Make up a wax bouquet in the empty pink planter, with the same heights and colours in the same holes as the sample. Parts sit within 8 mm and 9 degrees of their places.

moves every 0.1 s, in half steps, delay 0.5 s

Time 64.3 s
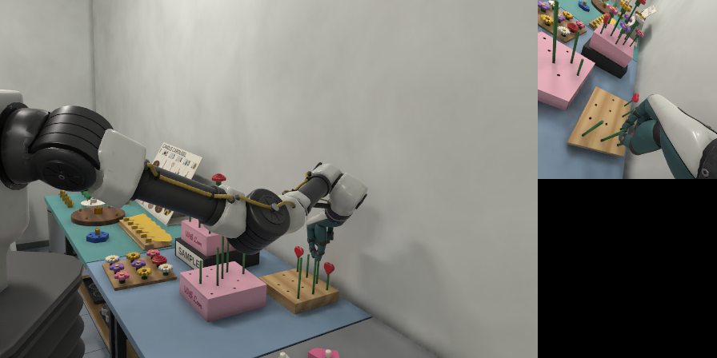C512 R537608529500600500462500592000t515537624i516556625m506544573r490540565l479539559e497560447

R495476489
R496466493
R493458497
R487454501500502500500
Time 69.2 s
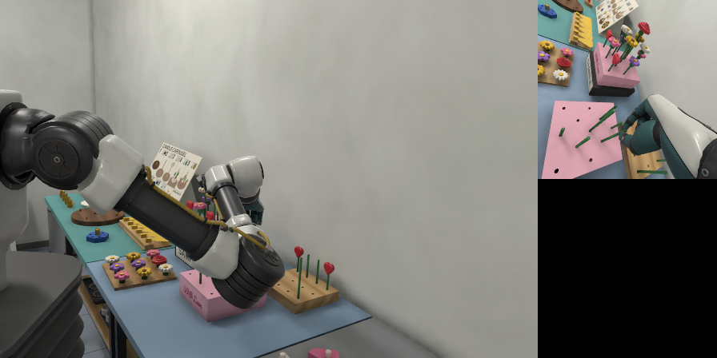C512 R487599526500600500503500600000t515537624i516555625m507544569r490541561l478540555e495575426

hold
R498496501t500501500i500499500
R498492501t500501500i500499500
R497482499t500498500i500502500
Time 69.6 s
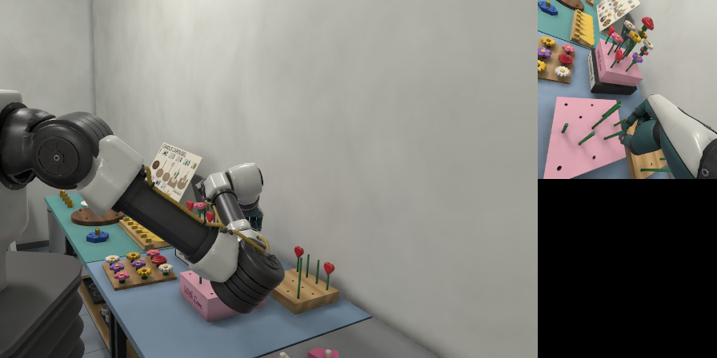C512 R486602525500600500503500600000t515537624i516555625m507544569r490541561l478540555e494576423

R500470500t500500499i500500499
R514472503500502500500t500498500i500502500
R532480506500506500500t500496500i499504500
R555490508500516500500t500490501i499511501m500500502r500500502l500500502
R570494511500526500500i499510500
R578498513500532500500i499508500m500500502
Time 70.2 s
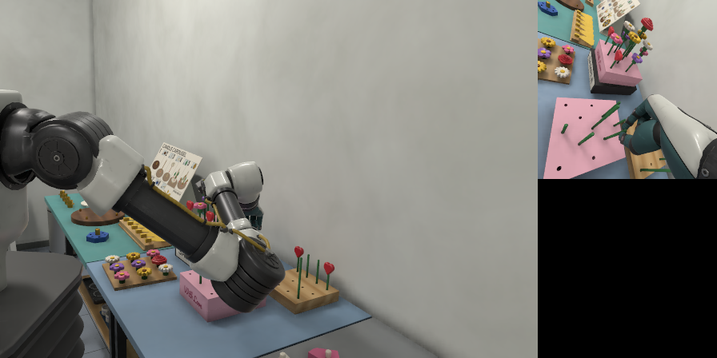C512 R487601525500600500503500600000t515536624i516556625m507544569r490541561l478540555e495575424

R581502513501534497500m500500502r500500502l501500502
R581504513501536497500t500499500m500500502
R581502513500536500500t500499500m500500502r500500502
R584502514500536500500m499500502l500500501
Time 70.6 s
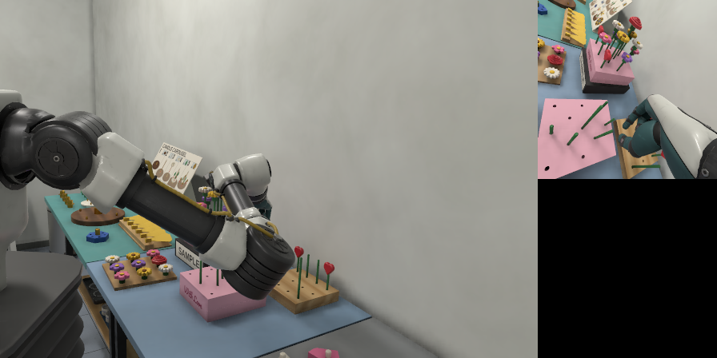C512 R494597526500600500509500600005t515532624i516560625m507544569r490541561l478540556e499569424

R583504512501536497500r500499501
R583506512501536497500r500499501
R581506513499534498500m500500501
R577506514499532498500
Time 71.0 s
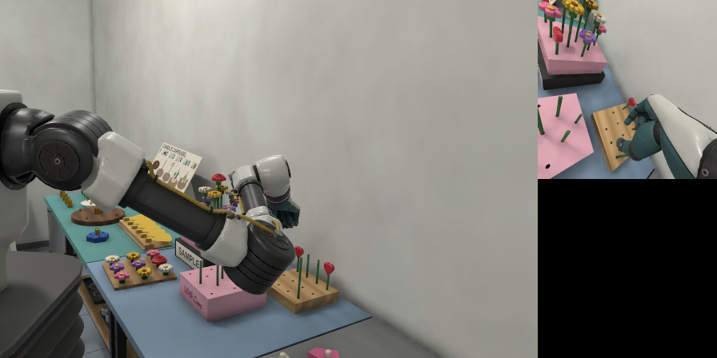C512 R514598530500600500537500593015t515526624i515568625m507544572r490541564l479539558e498569429

R568506512501526497500
R552508508501514497500
R533508503501506497500
hold
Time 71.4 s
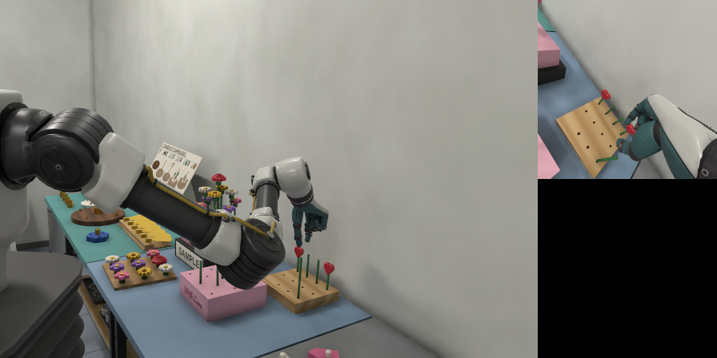C512 R533600533499600500560500580015t515526624i515569625m506544574r490540566l478539559e493571440

hold
hold
hold
R499496498
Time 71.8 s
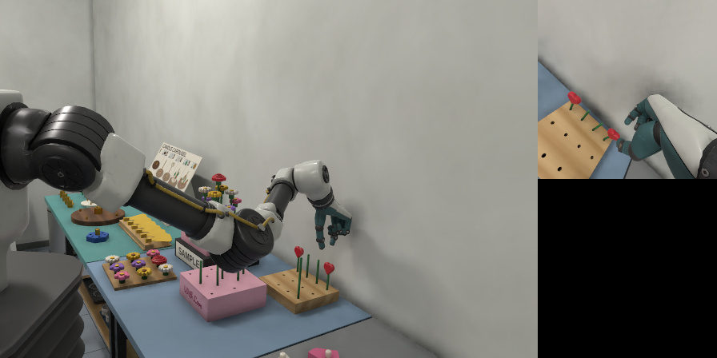C512 R545602535499600500571501570015t515526624i515569625m506543574r490540566l478539559e489569448

hold
R498502497500502500500
R496510498500506500500
R496526498500508500500
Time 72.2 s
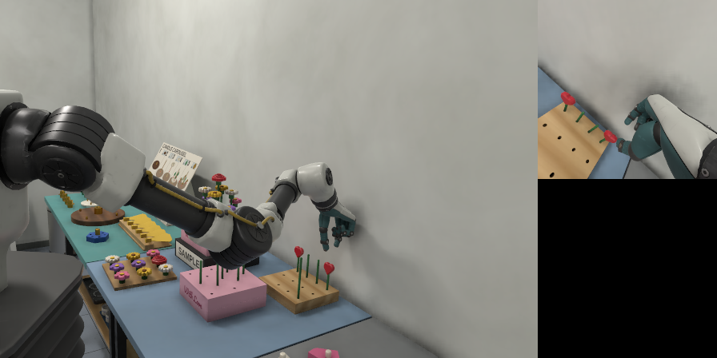C512 R547603535500600500572500569015t515526624i515569625m506543574r490540566l478539559e489569449

R496542498500508500500
R496548498500506500500
R496540498
R498532497t500505500i500496500
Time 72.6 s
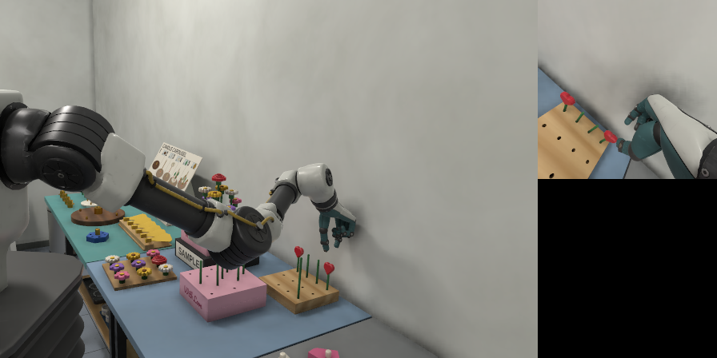C512 R547604535500600500573500569015t515526624i515569625m506543574r490540566l478539559e489569449

R498524497
R498514497i500495500
Rt500504500i500495500
Rt500504500i500495500
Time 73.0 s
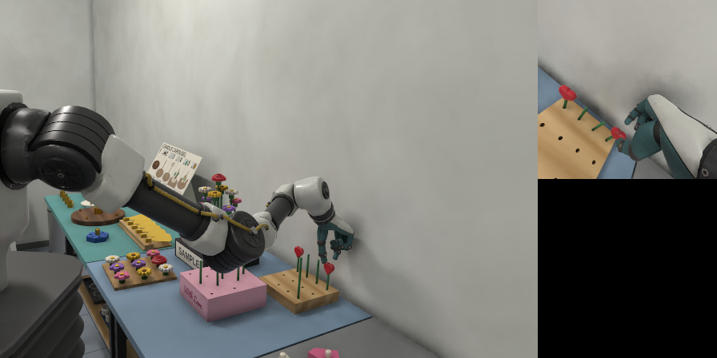C512 R547614535500600500576500565015t515526624i515569625m506543574r490540566l478539559e485573451

Rt500504500i501495500
Rt500504500i501495500
Rt500504500i501495500
Rt500501500i500499500
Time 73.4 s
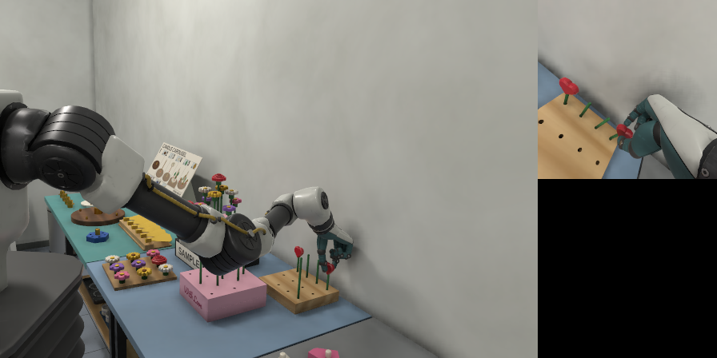C512 R547618535500600500576500565009t515530624i515564625m506543574r490540566l478539559e484573451

Rt501505498i501495498m500500498r500500499l500500499
Rm500500497r500500497l500500497
R496496498t501507498i501493498m500500497
Rm500500497r500500497
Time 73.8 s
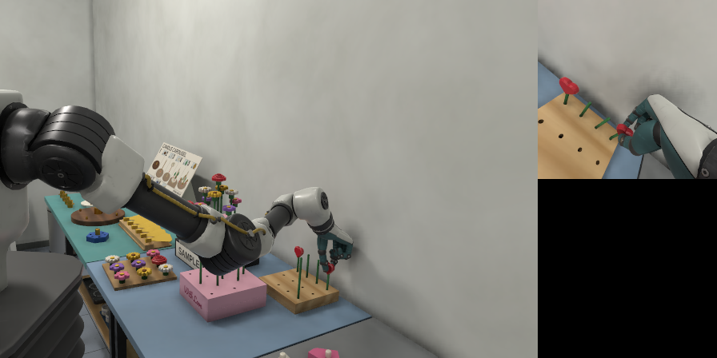C512 R547618535500600500576500565002t515534625i516559626m506543574r490540566l478539559e484574451

R496492493m500500497r500500497l501501498
R495486489m500500497l501501498
R496476490
R497464495m500500497r500501498l500500499
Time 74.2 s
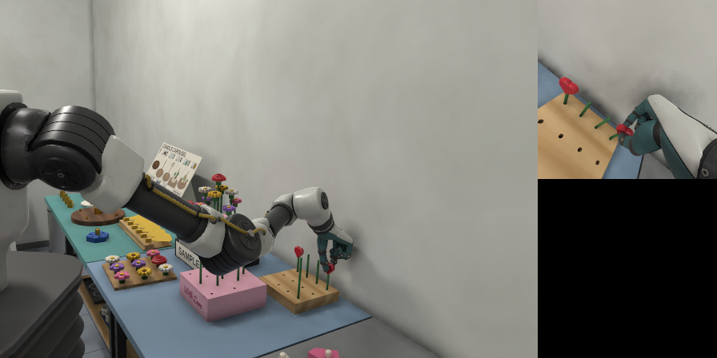C512 R547618535500600500576500565001t515535624i516558625m506544572r490540564l478539557e484573451

R493456497
R484452501
R461452510500502500500
R435456521
